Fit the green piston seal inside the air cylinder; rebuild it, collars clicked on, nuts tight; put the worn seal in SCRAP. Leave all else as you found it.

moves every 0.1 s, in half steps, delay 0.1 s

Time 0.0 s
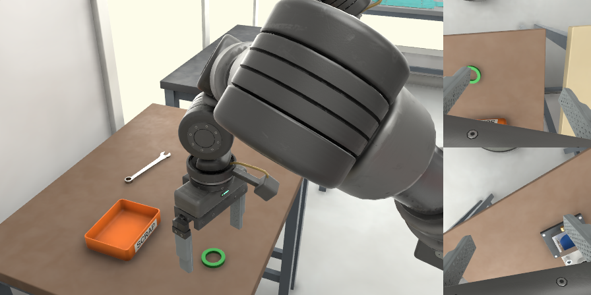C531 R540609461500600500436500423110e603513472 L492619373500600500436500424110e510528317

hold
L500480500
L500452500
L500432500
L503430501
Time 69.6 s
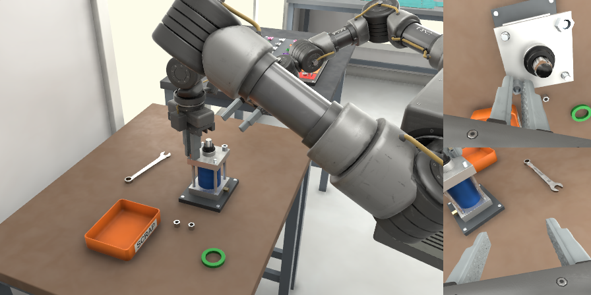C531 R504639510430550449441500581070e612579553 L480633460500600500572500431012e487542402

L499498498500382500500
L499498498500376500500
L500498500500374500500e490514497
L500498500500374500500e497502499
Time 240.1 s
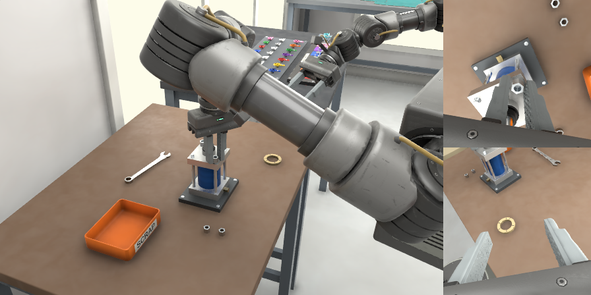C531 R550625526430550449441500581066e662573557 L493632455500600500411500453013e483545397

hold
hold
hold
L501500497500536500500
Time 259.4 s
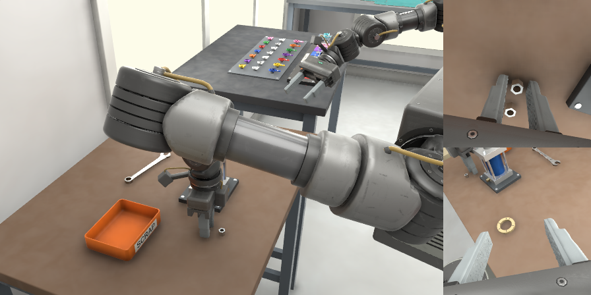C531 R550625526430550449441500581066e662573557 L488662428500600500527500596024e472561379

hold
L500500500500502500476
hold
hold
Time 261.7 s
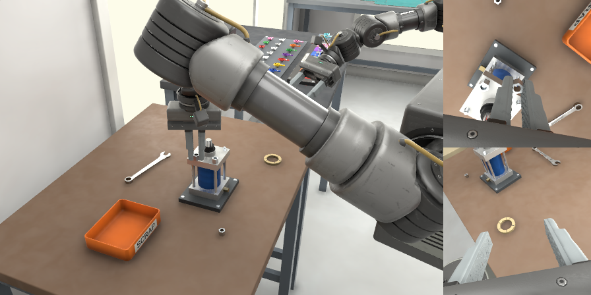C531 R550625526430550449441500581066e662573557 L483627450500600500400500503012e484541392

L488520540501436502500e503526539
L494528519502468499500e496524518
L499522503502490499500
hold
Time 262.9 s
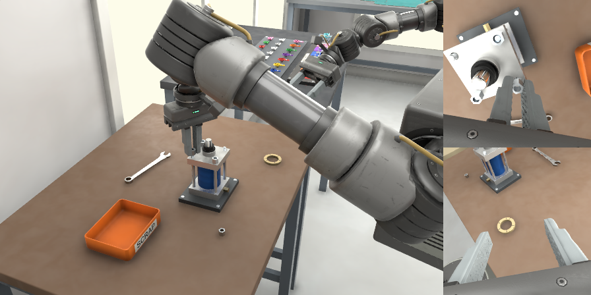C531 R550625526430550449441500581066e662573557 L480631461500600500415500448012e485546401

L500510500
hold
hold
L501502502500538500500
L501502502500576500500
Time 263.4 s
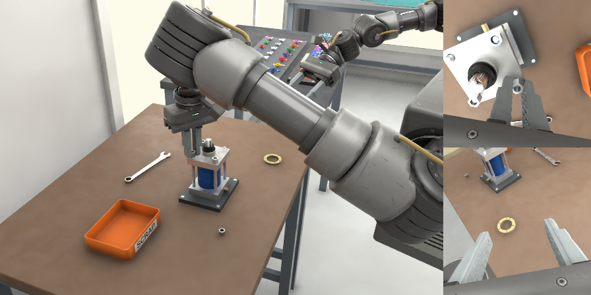C531 R550625526430550449441500581066e662573557 L480632460500600500415500448012e484547401

L501502502500604500500e512480504
L500502500500618500500
L500502500500624500500
L500502500500624500500
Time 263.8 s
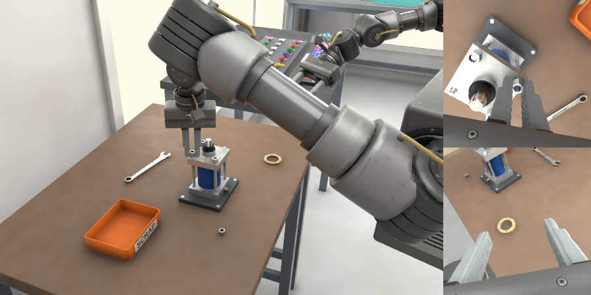C531 R550625526430550449441500581066e662573557 L480632460500600500401500511012e486543401

L500502500500624500500
L501502502500622500500e503498503
L499502503500622500500
L499502503500624500500e498504501
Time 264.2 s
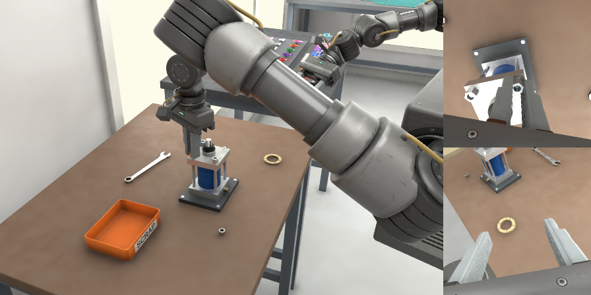C531 R550625526430550449441500581066e662573557 L480632460500600500444500583012e488540402

L499502503500624500500
L499502503500624500500e495506498
L499502503502624499500
L499502503502622499500e497504497
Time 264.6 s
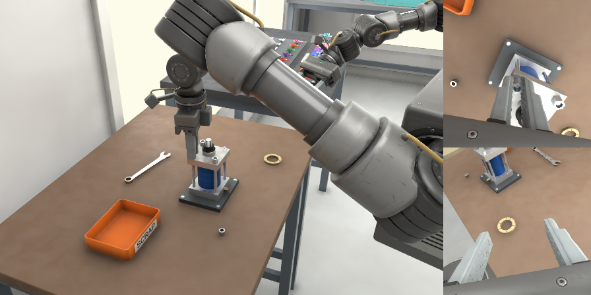C531 R550625526430550449441500581066e662573557 L480632460500600499528501596012e488540402

L499502503500624500500
L499502503500624500500e497502499
L499502503502624499500e495504498
L499502503502624499500e495504498
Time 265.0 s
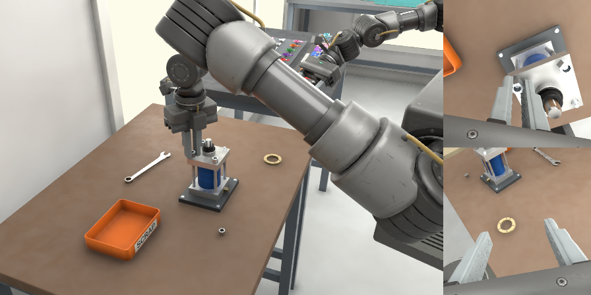C531 R550625526430550449441500581066e662573557 L480632460500600499592500540012e489540402

L499502504502624499500e497504499
L499502504500622500500
L501502504500624500500e497504499
L501502504502622499500
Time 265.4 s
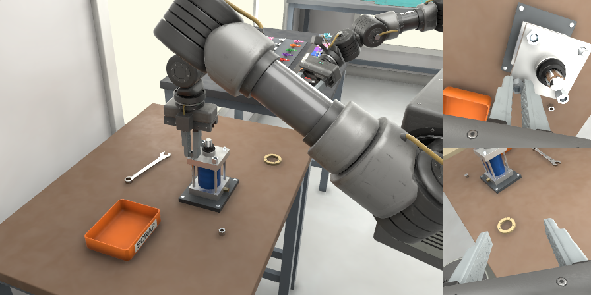C531 R550625526430550449441500581066e662573557 L480632460500600500590500456012e489540402

L501502504499618498500e496506499
L501502502499604498500
L501502502499568498500
hold
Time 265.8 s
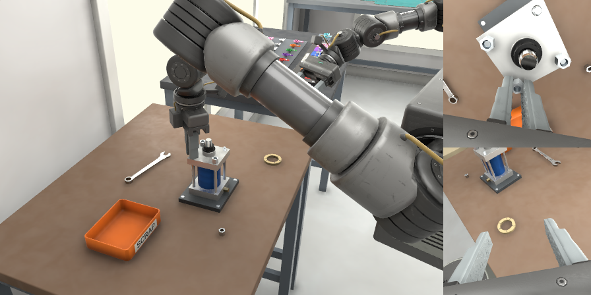C531 R550625526430550449441500581066e662573557 L480632460500600500530500404012e488540402

hold
hold
L501502502500492500510
L501502502500480500509
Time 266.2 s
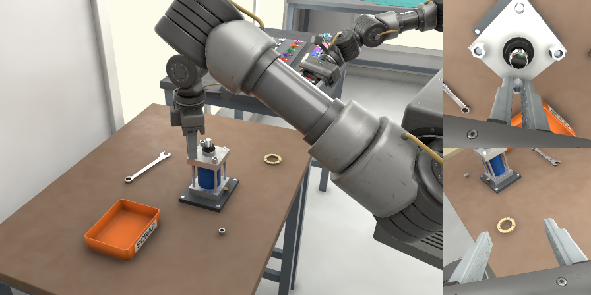C531 R550625526430550449441500581066e662573557 L480632460500600500518500402012e489540402

L501502502502450499500
L501502502502418499500
L500500500500392500500
L500498500500380500500
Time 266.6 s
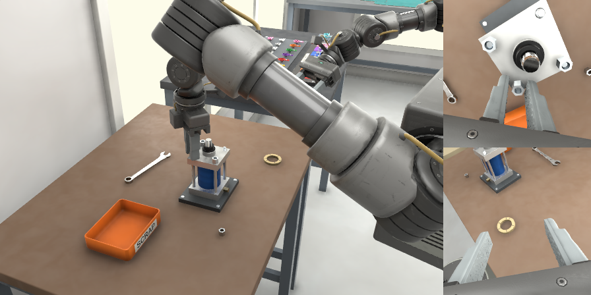C531 R550625526430550449441500581066e662573557 L480633461500600500548500412021e487542401

L500500500500376500500
L500500500500374500500e489520498
L500500500500374500500e497506499
L500498500500374500500e500500500
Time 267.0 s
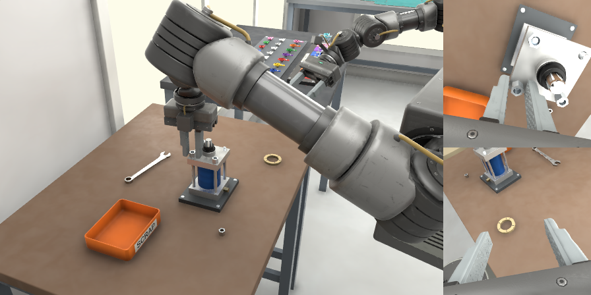C531 R550625526430550449441500581066e662573557 L480633461500600500598500480021e484547401

L502498499500374500500e500498500
L502500499500376500500e499500498
L499500498500376500500e502498499
L499500498500374500500e500502500
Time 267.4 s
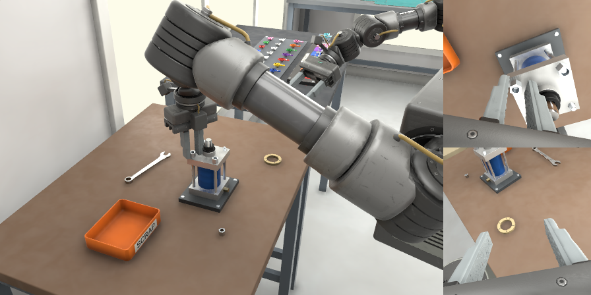C531 R550625526430550449441500581066e662573557 L480632461500600500584500554021e484547401

L500498500500374500500e500500500
L500500500500374500500e498502501
L500500500500372500500e501498502
L500500500500374500500e500500500
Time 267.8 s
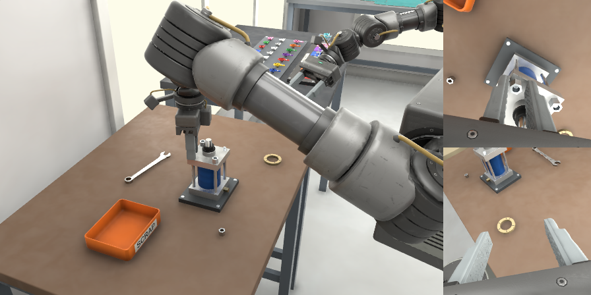C531 R550625526430550449441500581066e662573557 L480632461500600500501500600021e484547401

L500500500500376500500e502498499
L500500500500374500500e503496501
L502498499500374500500e500498500
L502498499500374500500e500498500
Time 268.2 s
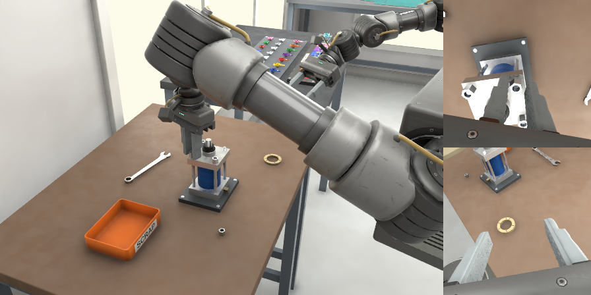C531 R550625526430550449441500581066e662573557 L480632461500600500423500563021e484546401

L499500498500374500500e500502500
L500500500500376500500e502500499
L500500500500378500500e500500500
L500498500500394500500
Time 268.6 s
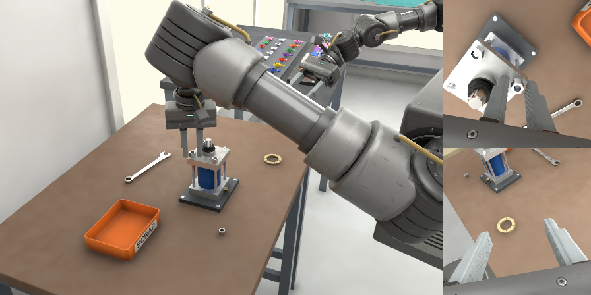C531 R550625526430550449441500581066e662573557 L480632461500600500400500491021e484546401

L500500500500432500500
hold
L499500498500496500500
hold
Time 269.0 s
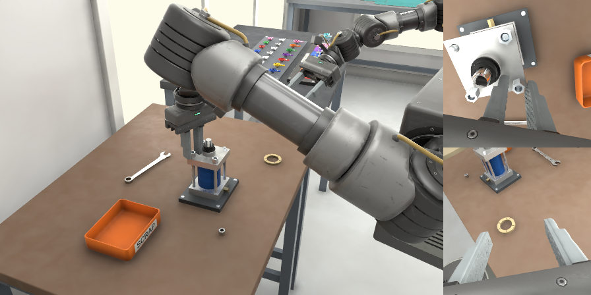C531 R550625526430550449441500581066e662573557 L480632461500600500424500435021e484548401

hold
L500500500
L500500500500500500479
hold
L500500500
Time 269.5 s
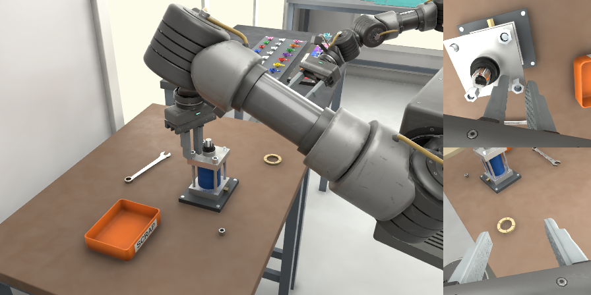C531 R550625526430550449441500581066e662573557 L480632461500600500424500435021e484548401

hold
hold
hold
hold
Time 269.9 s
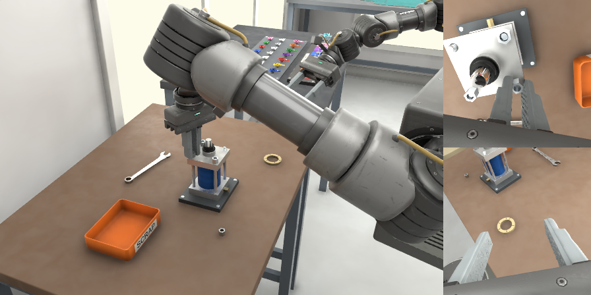C531 R550625526430550449441500581066e662573557 L480632460500600500424500435012e484548401

hold
L500500500500536500500
L500500500500574500500e508484499
L500500500500600500500
L500500500500610500500
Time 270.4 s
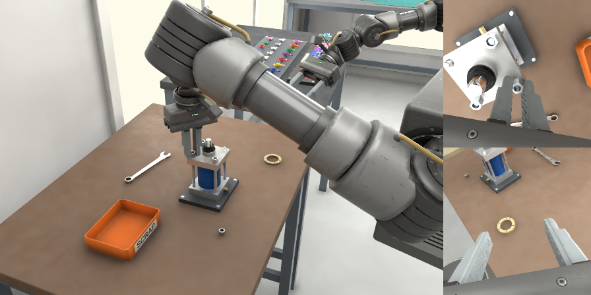C531 R550625526430550449441500581066e662573557 L480632461500600500407500463012e484546401

L500500500500616500500e515476501
L500500500500618500500
L499500498500616500500
L499500498500616500500e504492501
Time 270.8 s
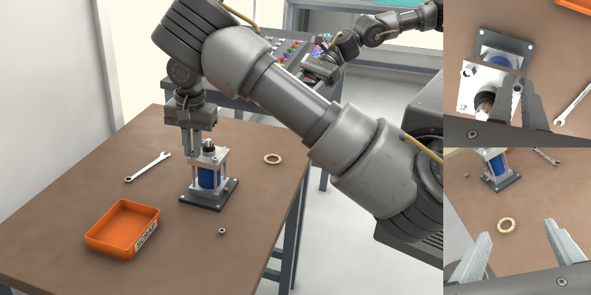C531 R550625526430550449441500581066e662573557 L480632461500600500409500542012e487542401

L500500500500618500500e500500500
L498500501500618500500
L498500501500616500500e500502500
L498500501500618500500
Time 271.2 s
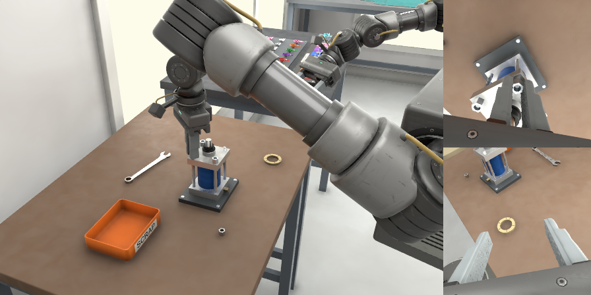C531 R550625526430550449441500581066e662573557 L480632460500600500470500595012e488541402

L498500501500618500500e497502499
L498500501500618500500
L498500501500616500500e498502501
L498500501501616502500
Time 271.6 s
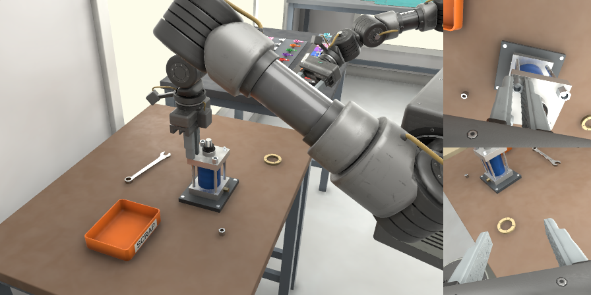C531 R550625526430550449441500581066e662573557 L480632460500600500550500586012e488540402

L498500501500616500500e495506498
L498500501500618500500
L499500503502618499500e497504499
L499500503502618499500
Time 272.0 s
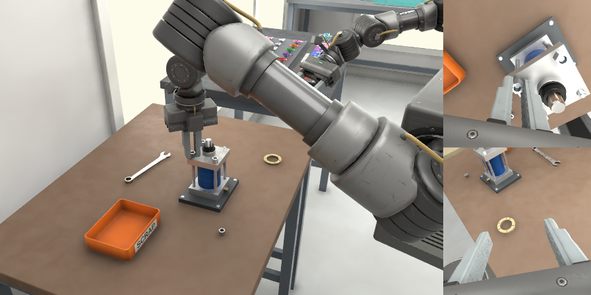C531 R550625526430550449441500581066e662573557 L480632460500600499597500522012e488541402

L499500503500618500500e497504499
L501500502500616500500
L501500502502618499500e497504497
L501500502502618499500
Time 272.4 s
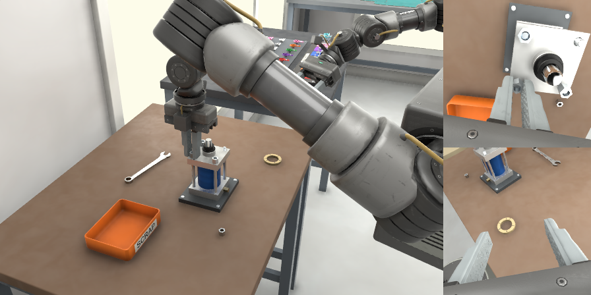C531 R550625526430550449441500581066e662573557 L480632460500600500582500443012e488541402

L501500502500612500500e496506499
L501500502500598500500
L501500502500562500500
hold
